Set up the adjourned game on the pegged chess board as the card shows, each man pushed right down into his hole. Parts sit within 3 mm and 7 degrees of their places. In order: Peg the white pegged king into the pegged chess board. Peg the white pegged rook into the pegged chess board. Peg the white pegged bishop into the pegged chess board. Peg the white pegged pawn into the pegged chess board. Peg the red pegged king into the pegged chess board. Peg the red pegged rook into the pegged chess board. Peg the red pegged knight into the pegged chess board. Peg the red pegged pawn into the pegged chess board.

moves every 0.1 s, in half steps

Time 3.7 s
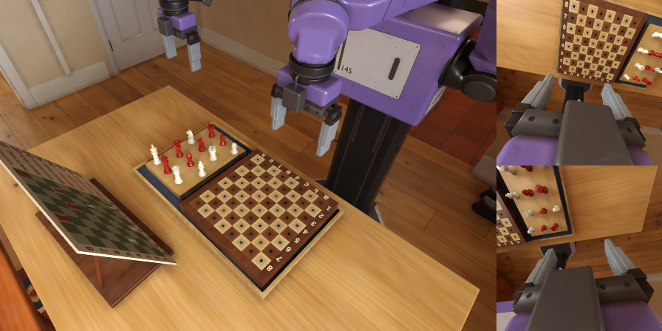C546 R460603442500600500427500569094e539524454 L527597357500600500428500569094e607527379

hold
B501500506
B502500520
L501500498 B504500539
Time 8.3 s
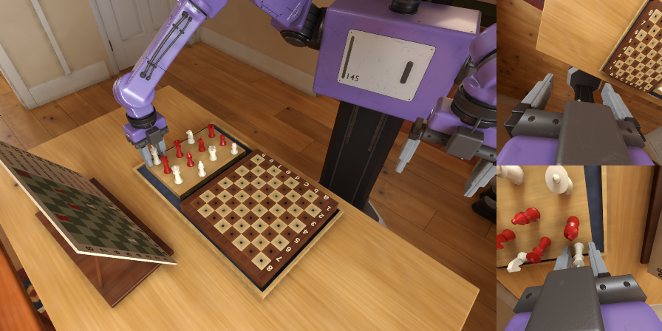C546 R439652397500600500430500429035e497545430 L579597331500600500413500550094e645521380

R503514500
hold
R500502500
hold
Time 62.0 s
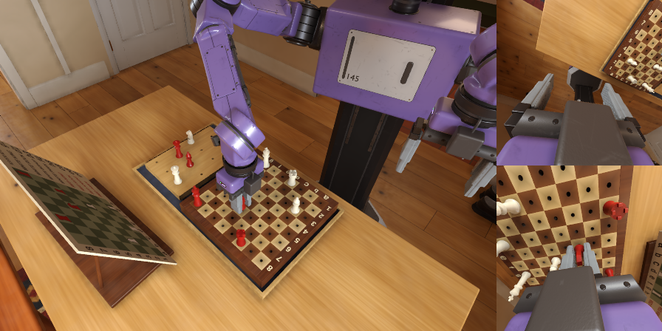C546 R499647354500600500430500429019e485561431 L580597331500600500413500550094e645521380

R500512500
R500518500
R500522500
R499520502
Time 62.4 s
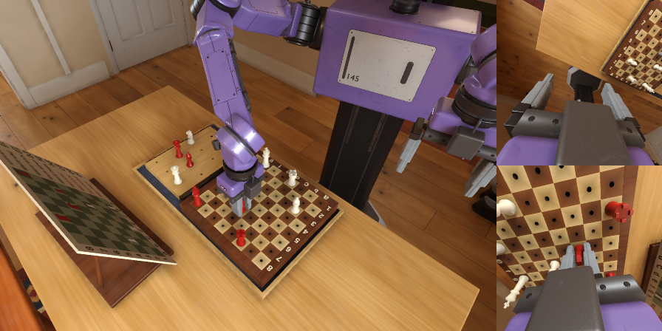C546 R499650354500600500430500429019e485563430 L580597331500600500413500550094e645521380

hold
hold
R502502501
R502500501501500498516
hold
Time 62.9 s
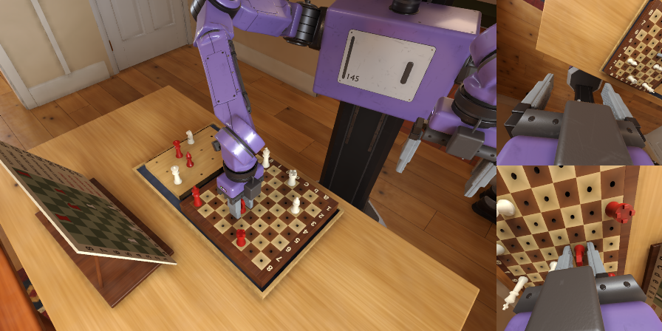C546 R499650354500600500430500429035e485563430 L580597331500600500413500550094e645521380

R499498502500500500500
hold
R500494500
R500480500e498496506
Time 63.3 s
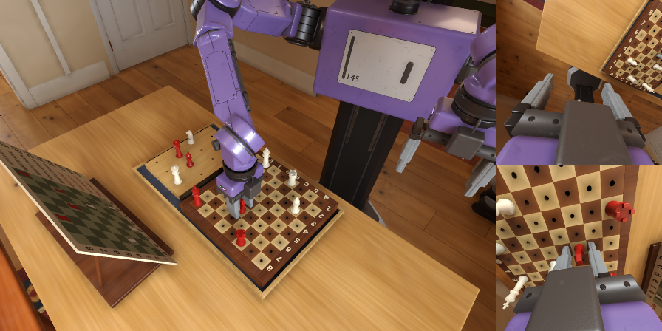C546 R499650354500600500430500429035e485563431 L580597331500600500413500550094e645521380

R500460500e500486510
R499430502e500474518
R499410507e502464525
R494404532e495458547
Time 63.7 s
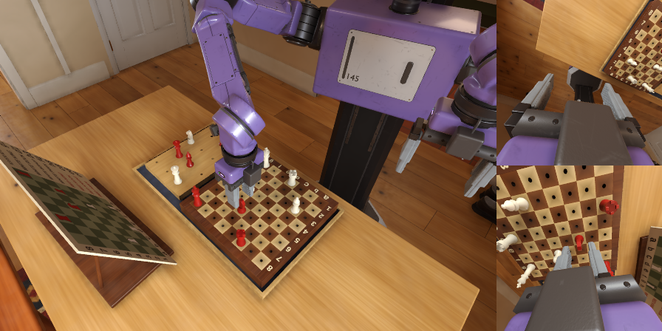C546 R499638355500600500430500429035e485559433 L580597331500600500413500550094e645521380

R486414561e483460571
R477442590e472470594
R473468608e465486608
R470494618e462504614
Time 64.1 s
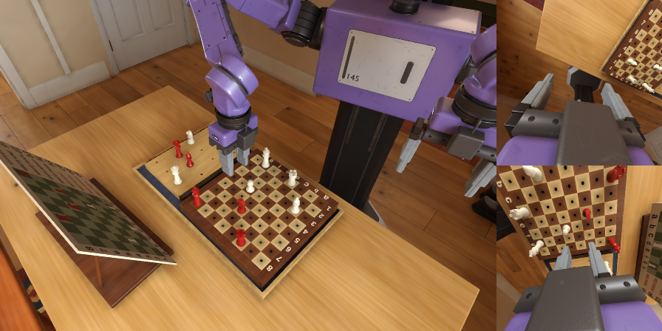C546 R496628367500600499430499429035e481553448 L580597331500600500413500550094e645521380

R470506621e464518618
R470516621e469532619
R471522619e473546620
R471524619e478564624
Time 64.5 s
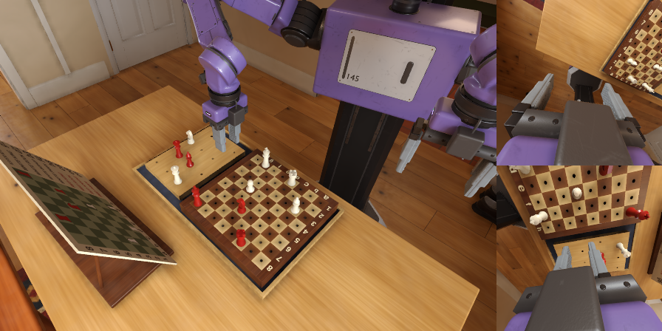C546 R490630391500600499430499429035e475558470 L580597331500600500413500550094e645521380

R471526619
R474524613
R477524603
R482518581
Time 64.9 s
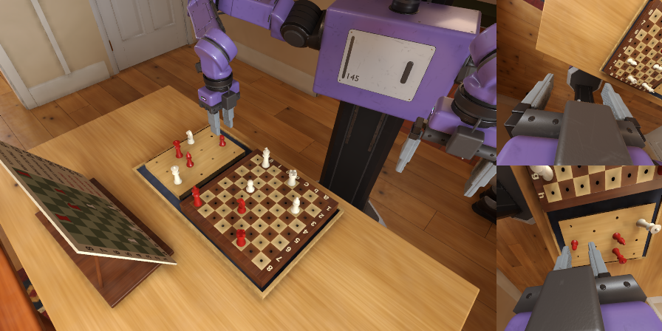C546 R485634410500600499429499429035e474575492 L580597331500600500413500550094e645521380

R488514558
R493510533
hold
hold
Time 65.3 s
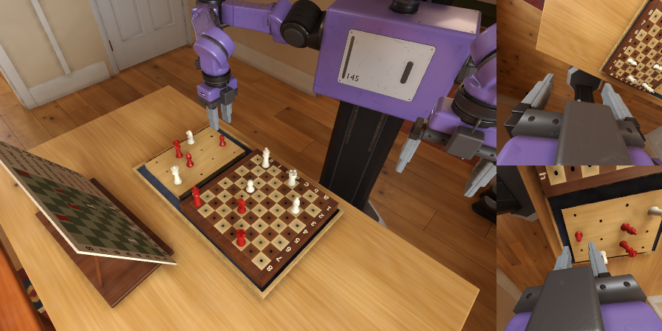C546 R484635416500600499430500429035e475589499 L580597331500600500413500550094e645521380

hold
hold
R500522500
R500546500
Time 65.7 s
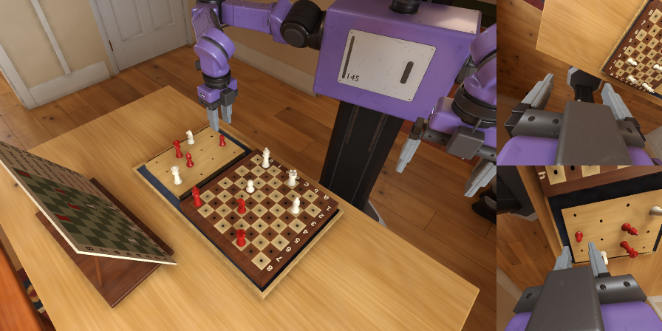C546 R484636416500600500430500429035e475589499 L580597331500600500413500550094e645521380

R500572500
R500582500
R502574501
R502556501
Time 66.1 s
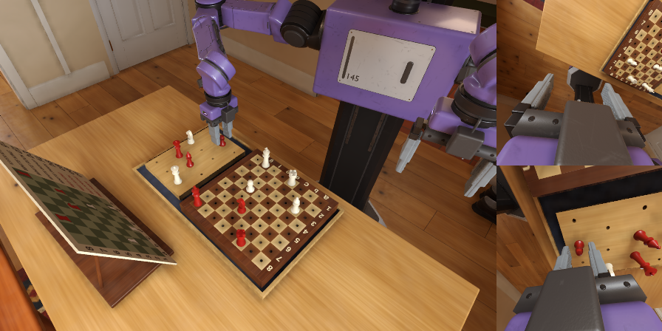C546 R484651416500600500430500429035e475590499 L580597331500600500413500550094e645521380

R500532500
R500516500
hold
hold
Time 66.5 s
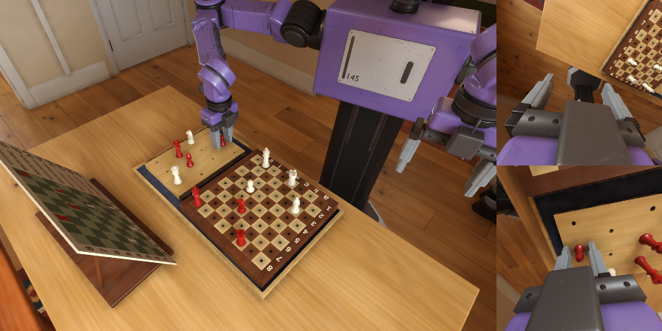C546 R484654416500600500430500429035e475590499 L580597331500600500413500550094e645521380

hold
R500500500500500500465
hold
hold
hold
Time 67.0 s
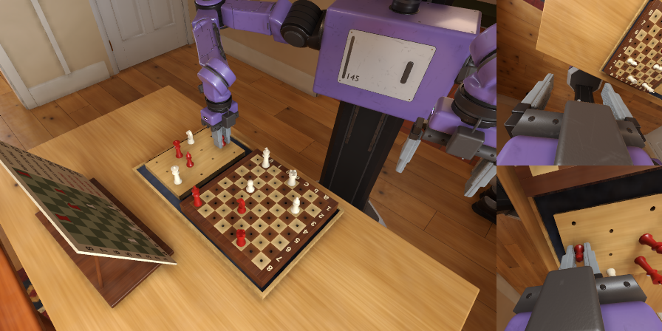C546 R484654416500600500430500429019e475590499 L580597331500600500413500550094e645521380

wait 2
R500480500
R501458496
R503436474
R505428450e484402448
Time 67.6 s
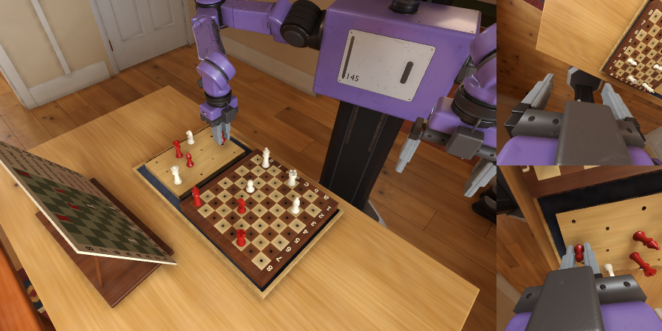C546 R484648415500600500430500429019e475588498 L579597332500600500413500550094e645521380

R506440417e485366405
R510460391e494372376
R511480374e504392358
R513492368e511426356
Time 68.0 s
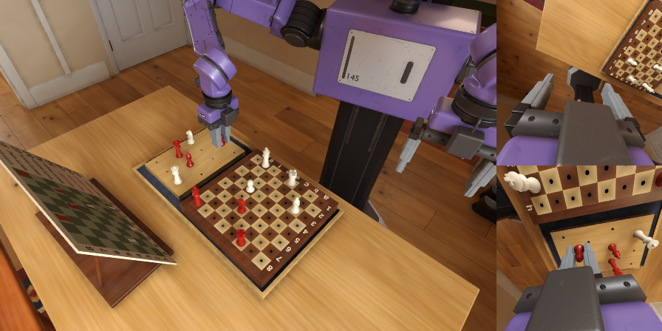C546 R485640398500600501430501429019e473565478 L580597331500600500413500550094e645521380

R513502368e517454361
R512508370e523472366
R511516377e525492375
R509522388e527506390
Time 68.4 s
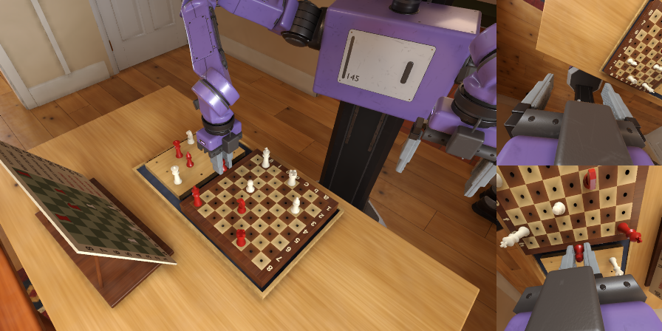C546 R488641376500600501430501429019e477559454 L580597331500600500413500550094e645521380

R507530420e518516422
R503534453
R500526482
hold
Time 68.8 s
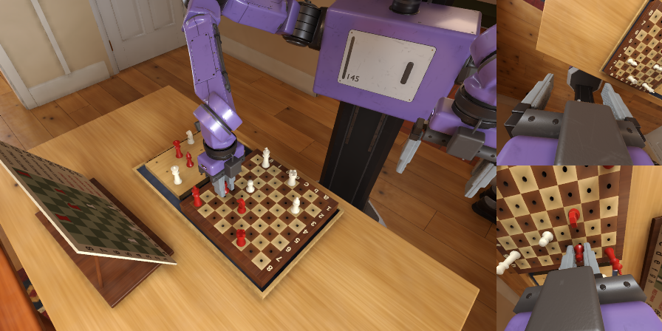C546 R489645365500600501430501429019e479561443 L580597331500600500413500550094e645521380

hold
hold
hold
R497504500
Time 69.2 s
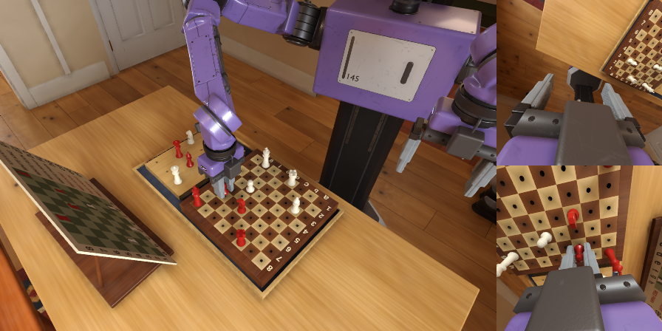C546 R489646365500600500430500429019e479561443 L580597331500600500413500550094e645521380

R497508500
R499512502
R500512500
R500518500
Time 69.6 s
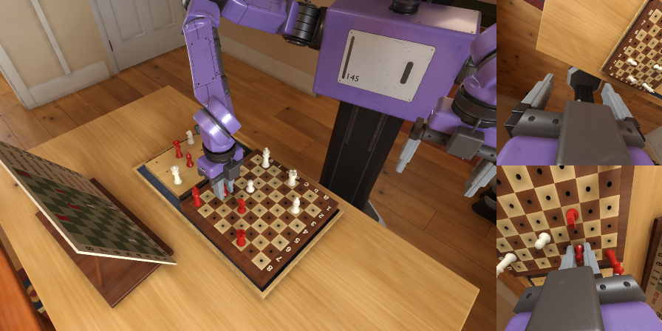C546 R488648365500600500430500429019e479562442 L580597331500600500413500550094e645521380

R500522500
R500520500
hold
hold
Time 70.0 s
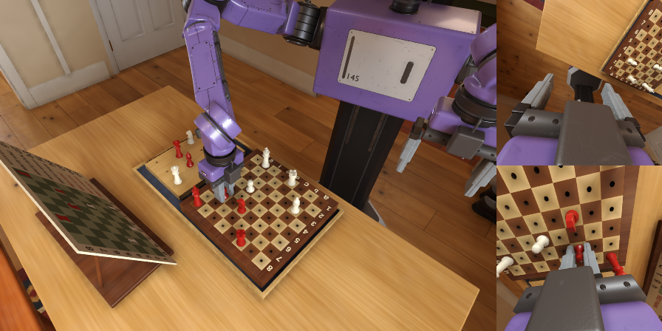C546 R488650365500600500430500429019e479563441 L580596332500600500413500550094e645521380

hold
R499506502
hold
R499502502
R499500502500500500516
hold
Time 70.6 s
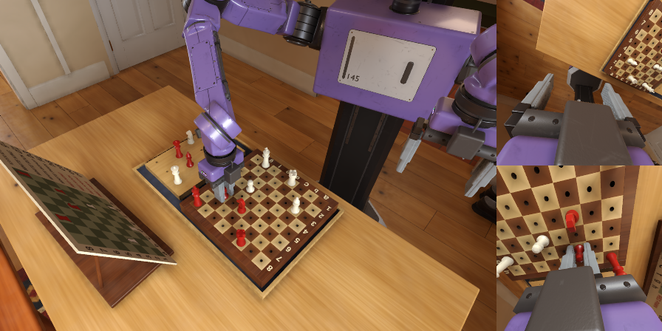C546 R488650365500600500430500429024e479563442 L580597331500600500413500550094e645521380

R500498500
hold
R501494498
R500480500
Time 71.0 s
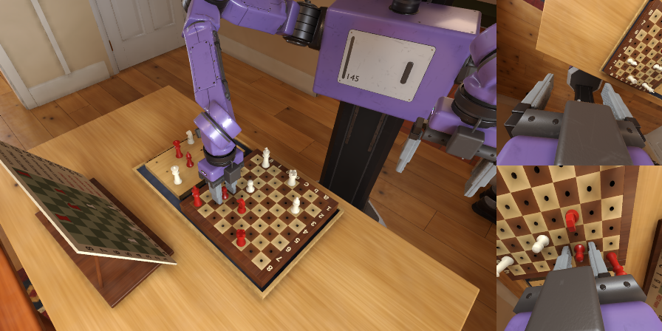C546 R488650365500600500430500429035e479563442 L580597331500600500413500550094e645521380

R500460500
R500430500e504474517
R502404501e506468521
R503386503e511460525
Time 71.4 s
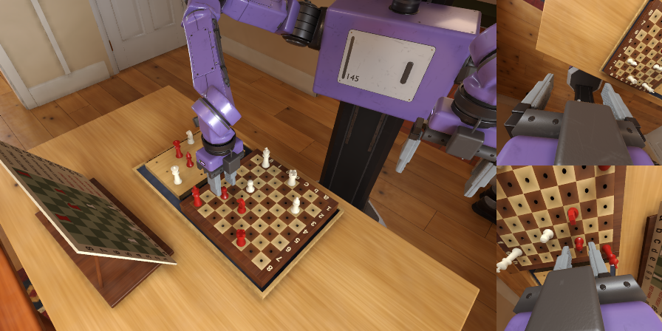C546 R488640365500600500430500429035e480559444 L580597331500600500413500550094e645521380

R506380508500500500540e514456527
R520382519500500500540e514454533
R534392534502500501540
R550414549503500500523
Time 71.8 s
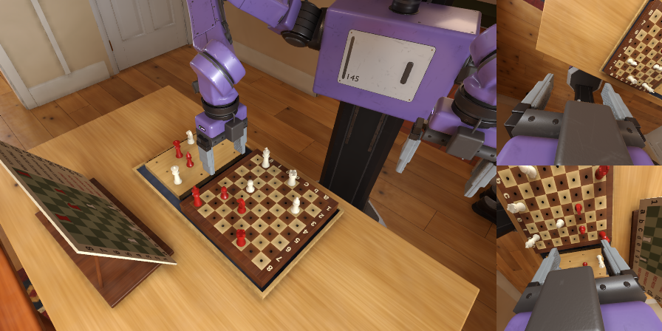C546 R491619367500600499430499429080e482551450 L580597331500600500413500550094e645521380

R558440561
R555464556501500498500
R542480543
R524492525
